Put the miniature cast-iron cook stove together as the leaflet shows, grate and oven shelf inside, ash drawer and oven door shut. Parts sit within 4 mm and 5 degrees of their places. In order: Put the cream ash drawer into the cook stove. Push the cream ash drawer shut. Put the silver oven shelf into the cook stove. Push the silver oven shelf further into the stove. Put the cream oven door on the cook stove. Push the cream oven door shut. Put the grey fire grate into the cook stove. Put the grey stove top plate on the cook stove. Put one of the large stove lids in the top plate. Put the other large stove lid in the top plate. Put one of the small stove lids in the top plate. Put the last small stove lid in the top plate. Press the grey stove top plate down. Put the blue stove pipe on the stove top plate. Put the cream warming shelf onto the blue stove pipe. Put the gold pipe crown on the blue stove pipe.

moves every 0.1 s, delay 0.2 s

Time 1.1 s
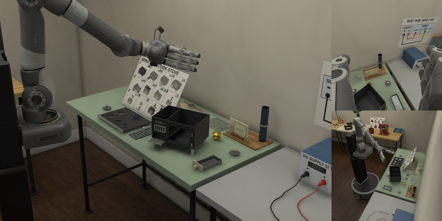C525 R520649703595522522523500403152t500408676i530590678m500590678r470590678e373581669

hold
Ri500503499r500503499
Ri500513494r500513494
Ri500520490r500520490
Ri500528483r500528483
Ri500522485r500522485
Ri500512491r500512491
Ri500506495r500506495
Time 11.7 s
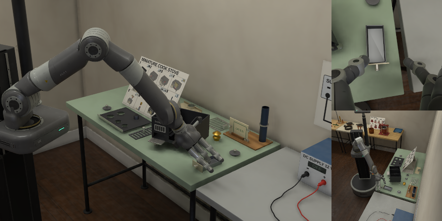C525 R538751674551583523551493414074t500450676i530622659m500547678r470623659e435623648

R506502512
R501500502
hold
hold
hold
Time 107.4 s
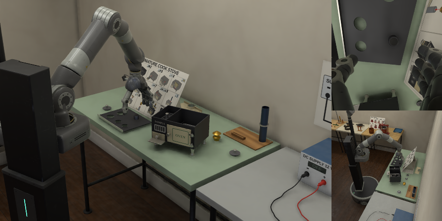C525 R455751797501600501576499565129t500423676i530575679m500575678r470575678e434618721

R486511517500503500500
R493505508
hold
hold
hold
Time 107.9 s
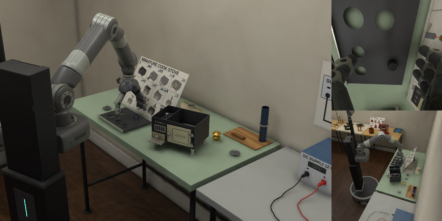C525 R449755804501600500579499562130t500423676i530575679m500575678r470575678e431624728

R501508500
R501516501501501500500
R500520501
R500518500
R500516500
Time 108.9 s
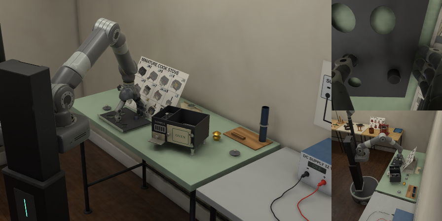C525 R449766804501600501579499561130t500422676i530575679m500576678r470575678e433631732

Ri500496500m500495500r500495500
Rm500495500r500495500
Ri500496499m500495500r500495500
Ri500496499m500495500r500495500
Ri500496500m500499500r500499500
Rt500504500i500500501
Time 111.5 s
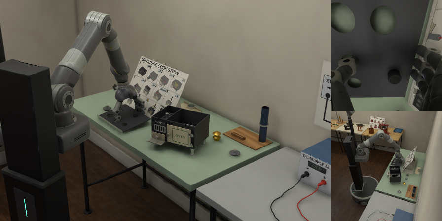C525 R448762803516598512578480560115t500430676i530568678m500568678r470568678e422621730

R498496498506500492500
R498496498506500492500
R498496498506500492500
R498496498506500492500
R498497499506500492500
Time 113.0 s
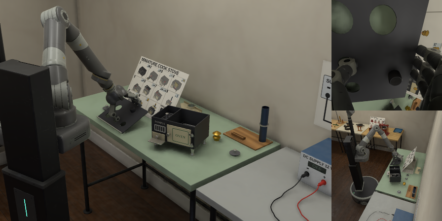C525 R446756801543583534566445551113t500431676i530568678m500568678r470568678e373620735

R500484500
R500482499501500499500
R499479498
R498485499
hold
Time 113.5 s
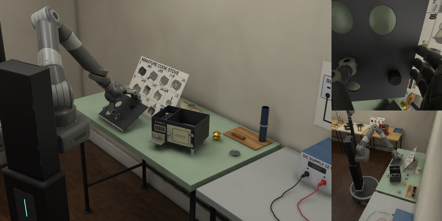C525 R446749801547581537564441549113t500431676i530567678m500567678r470567678e367617732

R500497499
hold
R500494498
R506486496499499501500
R513476493
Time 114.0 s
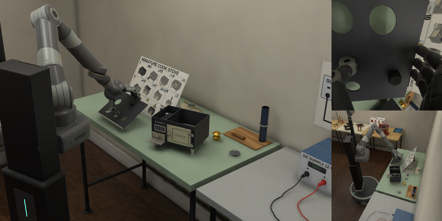C525 R446747801547580537564440549113t500431676i530567678m500567678r470567678e367616731

R519467490499498502500
R522463489499498502500
R525462488499498501500
R525464487499498501500
R526465485500498501500e543475466
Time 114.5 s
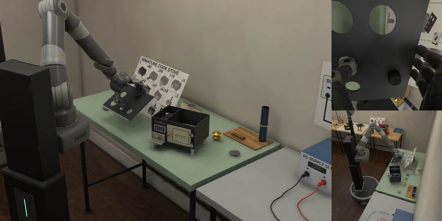C525 R456732797545581538562441552113t500430676i530567678m500567678r470567678e382602720

R527466483500497502500e543477463
R528468481499497502500e539481463
R529471480499498501500e533486465
R529473479499498501500
R529476477500498501500e524491469
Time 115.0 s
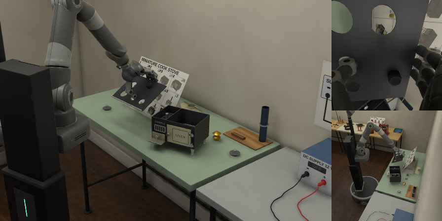C525 R474714787543581540559442555113t500430676i530567678m500567678r470567678e400591702

R531478474500498501500e519493473
R529482473499497501500e519495474
R530485472499497501500e518496475
R530488471499497501500e517498478
R530490471499496501500e517499480
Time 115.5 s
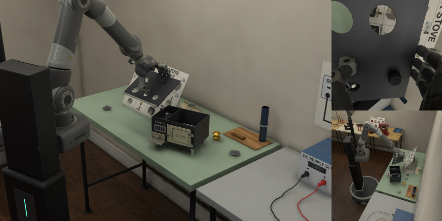C525 R489706774541581541557442558113t500430676i530567678m500567678r470567678e411587687

R529493469499496501500e516500481
R529496467499496501500e516501482
R529499465499496501500e517502483
R529502464499495501500e517504485
R527505464499494501500e518505486
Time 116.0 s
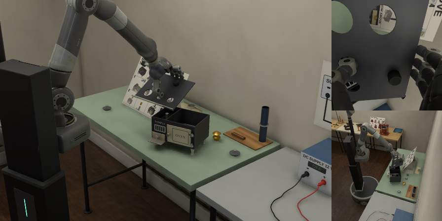C525 R505705758537582544553442562113t500430676i530567678m500567678r470567678e420587676

R524507464499493501500e520506485
R521510463499492501500e522507483
R517510468499492501500e520508484
R511508475499493501500e516507487
R504504486499495501500e508504494
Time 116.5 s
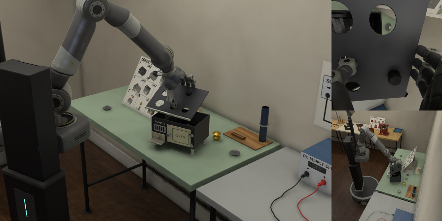C525 R519711738530582548544443570113t500431676i530567678m500567678r470567678e431591666

Re501501500
R498497499
hold
hold
hold
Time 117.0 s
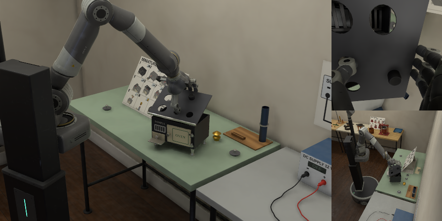C525 R519712736528582549542443571113t500430676i530567678m500567678r470567678e434592664

hold
R498497498
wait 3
R498503498498500500500
R498509498
R498510500498500501500
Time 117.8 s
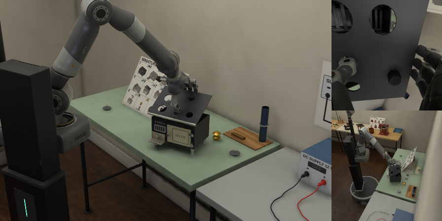C525 R519713735528583549541444571113t500430676i530567678m500567678r470567678e434592664

R500508500497500501500
R500506501495500502500
R499505502494500504500
R500504503493500504500i500482501
R501503502492500504500
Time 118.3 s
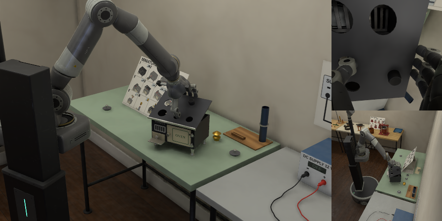C525 R519720736526586544543449574113t500431676i530567678m500567678r470567678e437594669

R500503502492500504500
R500504502492500504500
R501504501492500504500
R501504501492500504500e502507520
R500504501493500504500e503508519
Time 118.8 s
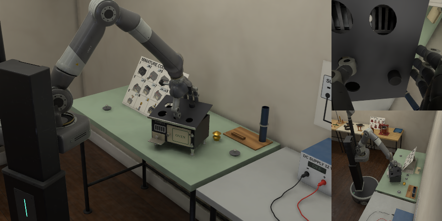C525 R520724738518593531547464581113t500431676i530567678m500567678r470567678e439597680

R500503501493500504500e503508517
R500503501493500504500
R500503500493500503500
R500502500494500503500
R500501500495500503500
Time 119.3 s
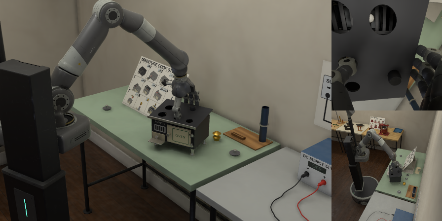C525 R521728739512597520549477584113t500431676i530567678m500567678r470567678e441602689

R500500499496500502500
R499500499496500502500
R499500499496500502500
R499500499497500502500
R499499500497500502500
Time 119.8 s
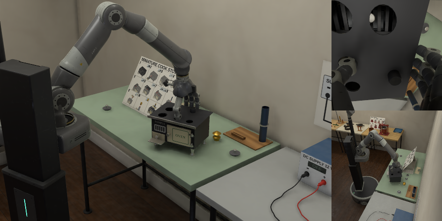C525 R521730739508599513550485585113t500431676i530568678m500568678r470568678e443605693

R499499499497500502500
hold
R499497499
hold
hold
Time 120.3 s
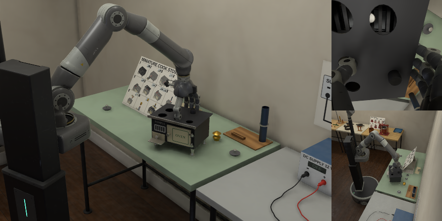C525 R521731739506599510550488586113t500431676i530568678m500567678r470567678e444607695

R499501499500500500500t500516501i500491501m500491501r500491501
Rt500501500i500500501m500500501r500500501
Rt500498500i500501500m500501500r500501500
Rt500497500i500502500m500502500r500502500
Rt500496500i500503500m500503500r500503500
Rt500493500i500506500m500506500r500506500
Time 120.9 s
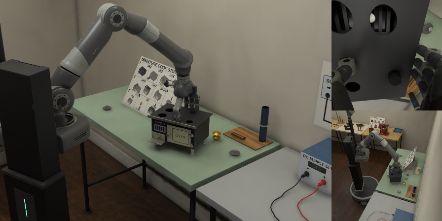C525 R521731739506599510550488586117t500429675i530570678m500570678r470570678e444607695

hold
Rt500496501i500502500m500502500r500502500
Rt500499501
Rt500501500
Rt500501500
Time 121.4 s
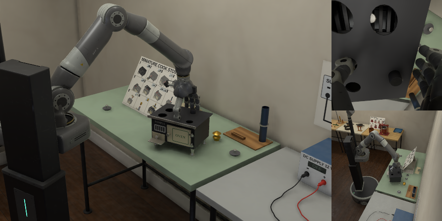C525 R521731739506599510550488586128t500423676i530575678m500575679r470575679e444607695

hold
R500499500499500500500
R500497500497500501500
R500496501496500502500
R500496501496500503500
R500492501497500502500
R500484500498500501500
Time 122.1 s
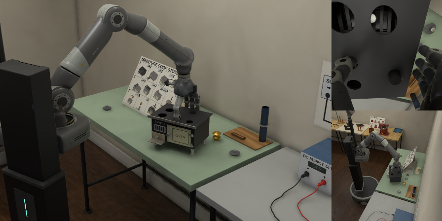C525 R521730739503600505550494586128t500423676i530575678m500575679r470575679e444608697

R500478500
R500477500
R500484500
R500492500
hold
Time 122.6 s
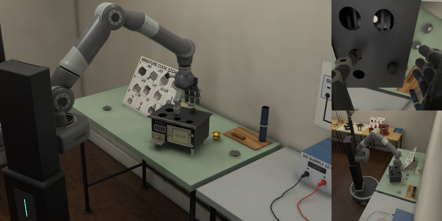C525 R521720739502600503550496586128t500423676i530575678m500575679r470575679e441605696

hold
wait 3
R501500501
hold
hold
hold
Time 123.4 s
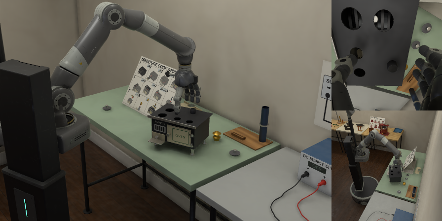C525 R521720739502600503550496586128t500423676i530575678m500575679r470575679e441606696

Rt500499500i500501500r500501500
Rt500497500i500508499m500502500r500508499
Rt500492501i500525494m500508500r500525494
Rt500489501i500533489m500512500r500533489
Rt500490501i500540480m500513500r500537483
Rt500495500r500527483
Rt500495499m500503500
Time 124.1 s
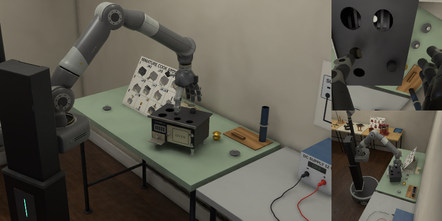C525 R521720739502600503550496586152t500412677i530609668m500587678r470609669e441605696

Ri500505496r500507494
hold
R501500499500501500500t500504500m500496500
R505498497500506500500t500512500m500488500
R510497495500511500500
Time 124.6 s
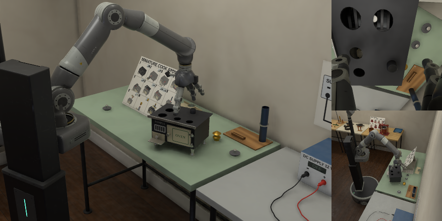C525 R521720739502600503551496586152t500408676i530625657m500590678r470625656e441606696

R514496493501514500500t500510499m500490499
R517495492501515499500t500508499m500490499
R517494491501516499500t500507499m500490499
R517495492501516499500t500506500m500489500
R518495492501516499500t500507500m500488500
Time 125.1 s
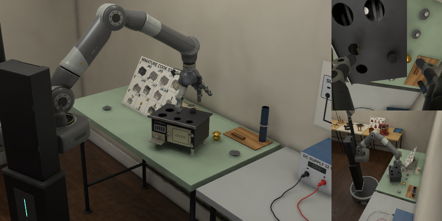C525 R529717735504600504572495570123t500424676i530625657m500571678r470625657e444607697

R519495492501516499500t500507500m500487500
R519495492502516499500t500508500m500488500
R519496492502516499500t500508500m500488500
R519496492501516499500t500509500m500488496
R519498493501516499500t500509500m500488492
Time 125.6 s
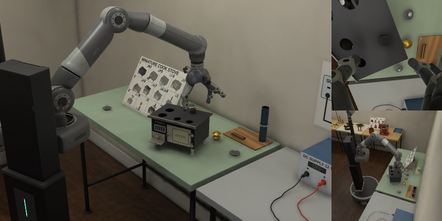C525 R539714731507600505590492544096t500434676i530625657m500553678r470625657e447611697

R519499492502516498500t500510500m500487485
R519500492502516498500t500510500m500488486
R519501492502515499500t500510500m500489491
R518502493502515499500t500510496m500490496
R518505492502516499500t500512490
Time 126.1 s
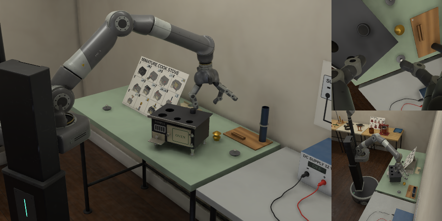C525 R549714727510599505598490517065t500445676i530625657m500534662r470625657e452616698

R518505491502516499500t500512485m500494499
R517508492502516499500t500512485
R517509492502516499500t500510490
R516511493503516498500t500508495
R515512492502516498500t500506499
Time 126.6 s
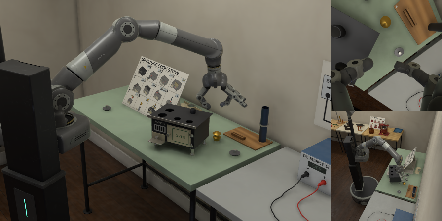C525 R558717722512599505598489486037t500464660i530625657m500525660r470625657e458623699

R515514492502516499500t500505501
R514516492503515499500t500504501
R514518492503515499500t500505500i500498501m500496499r500497502
R513518492503516499500t500502500i500500499m500500501r500500501
R512521493503516498500t500501499i500499500m500497499r500499501
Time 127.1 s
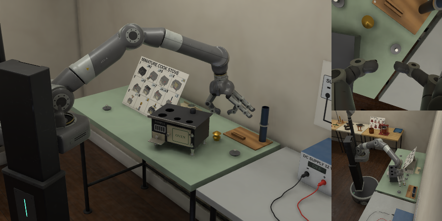C525 R568726717515599505588489454027t500473658i530624658m500523660r470624657e463630699

R511522492503516498500t500499500i500502499m500502500r500502499
R510523492503516499500t500499500
R511525492503515499500t500500501
R510526492503515499500
R509527492503516498500
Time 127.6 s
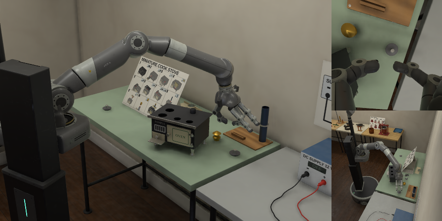C525 R573737714518598506572491431027t500473658i530625657m500524660r470625657e468639699

R508528493503516498500
R508529493503515499500
R507526493503513499500
R505521494502511499500
R502512497501507499500
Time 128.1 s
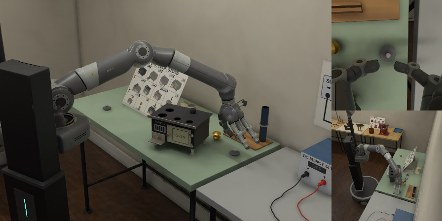C525 R578754709521598505546495411027t500474658i530625657m500524660r470625657e472650700

hold
hold
hold
R501508500
R501517500500499499500
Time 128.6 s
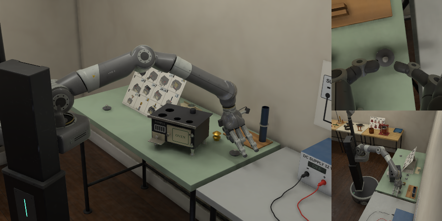C525 R579757708522597505540495409027t500474658i530625657m500524660r470625657e473651700

R501520500e502513504
R501517500e503513503
R500515501
R500512500
R499508500
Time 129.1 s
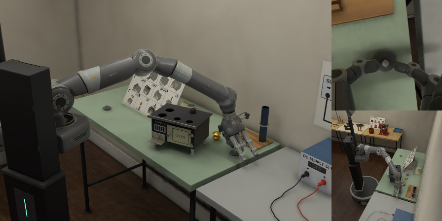C525 R580765708523597505541495409027t500474658i530625657m500524660r470625657e474658700

hold
hold
Rt500499500
Rt500504500m500496500
Rt500505500
Rm500495500
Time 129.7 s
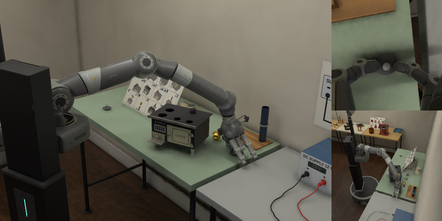C525 R579768709523597505541495409026t500474658i530625657m500524660r470625657e474659700

Rm500495500
Rt500502500m500495500
Rt500502500m500495500
Rt500503500m500500501
Rt500504500m500501500
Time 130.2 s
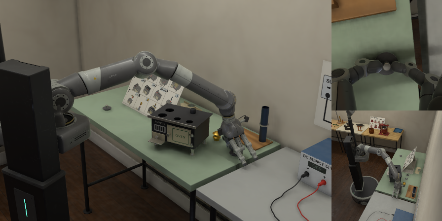C525 R579768708523597505541495409014t500480657i530625657m500517660r470625657e474659700

Rt500500499i500499501m500497498r500499501
Rt500502498i500496504m500492496r500496504
Rt500503498i500492506m500489495r500492507
R500497500i500492507r500491507
R500493500t500505498i500492506m500491496r500492507
R500487500i500492506r500492506
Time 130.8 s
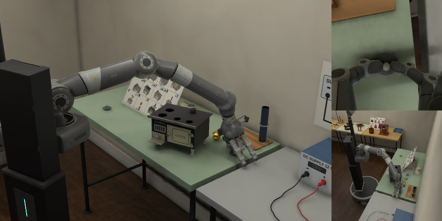C525 R579768708523597505541495409011t500481657i530618663m500515659r470618663e474658700

R500483500i500492506m500491496r500492505
R500482501i500497502r500492505
R500484500r500494504
R500491500t500506497r500493504
Ri500499501
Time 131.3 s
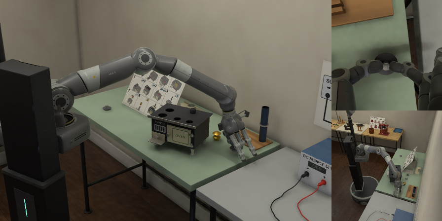C525 R580760708523597505541495409011t500481657i530608670m500514659r470606671e473653701

hold
Ri500498501r500497502
R499497500500499500500i500500499r500497501
R499488505500495500500i500500499
R498476510500489500500i500497502
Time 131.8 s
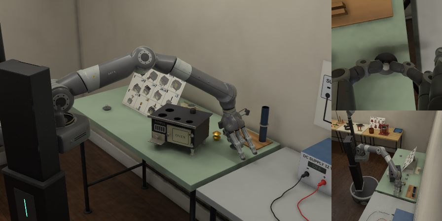C525 R579759709523597505542495409011t500481657i530606671m500515660r470600675e473653701

R494463516500483500500i500493504r500497501
R490455520500477500500
R484450523500473501500i500497501r500497501
R478450524500471501500i500498501
R471454523500470501500i500497501
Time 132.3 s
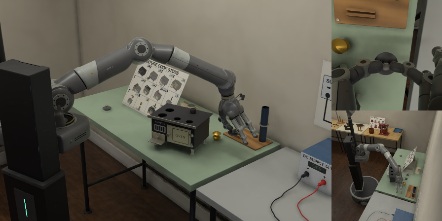C525 R575739718520597513571494430010t500481657i530600674m500515660r470595676e468639699

R464460521500470501500
R458467519500470501500
R452474518500470501500i500497501
R446481517500470501500
R443488516500470502500
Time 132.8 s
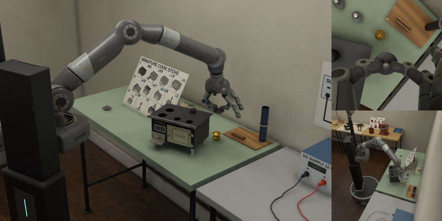C525 R555719729511597522598493479010t500481657i530596676m500515660r470594676e456618695

R441496515500470502500
R441503515500471502500
R441509517500472501500
R443513518500472501500
R450517518499473502500
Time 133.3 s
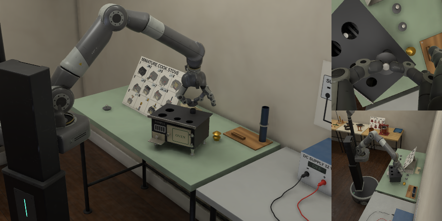C525 R523717739498597525594493534010t500481657i530594676m500515660r470594676e443604691

R459518518499475502500
R470516515500481501500
R481510511500487501500
R491505505500494501500
hold
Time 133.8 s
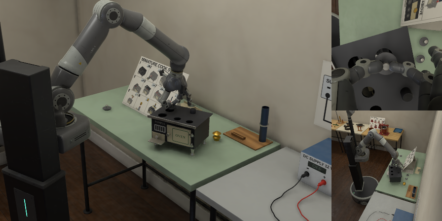C525 R503726747488597521573495569010t500481657i530594676m500515660r470594676e441603692

hold
hold
hold
R500501501
R500502501
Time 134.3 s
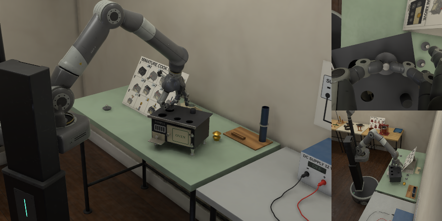C525 R502726748487597521572495569010t500481657i530594676m500515660r470594676e441603693

R500504500
R500505500
R500506500
R500506500
hold
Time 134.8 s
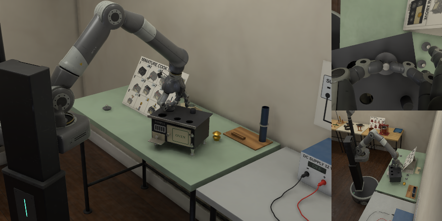C525 R502729748487597521572495569010t500481657i530594676m500515660r470594676e442604693

hold
hold
hold
R500500499t500504498m500493497
Rt500501499m500498499
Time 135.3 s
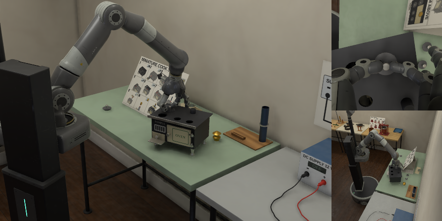C525 R502730748487597521572495569010t500481657i530594676m500515660r470594676e442605693

Rt500499500m500501500
Rt500498500m500502500
Rt500497500m500503500
Rt500495500m500504499
Rt500493500i500514493m500507499r500514493
Rt500496500i500520489m500506500r500517491
Ri500522486r500521488
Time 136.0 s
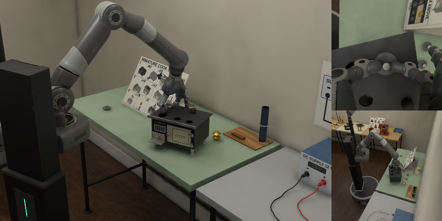C525 R502730748487597521572495569019t500477657i530595676m500519660r470595676e442605693

Rt500499501i500516489r500517488
R500499500t500500501i500511491r500513490
R500491500i500507494r500506495
R499483501
R496482504i500503497r500504496
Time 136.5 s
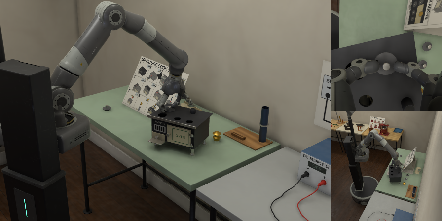C525 R502729748487597521572495569027t500473658i530622660m500524660r470620662e442604693

R492487508499502499500i500503497
R486495515499504499500r500502498
R478501522499506499500i500503497r500504496
R469506530499509498500i500506494
R463509537499510497500
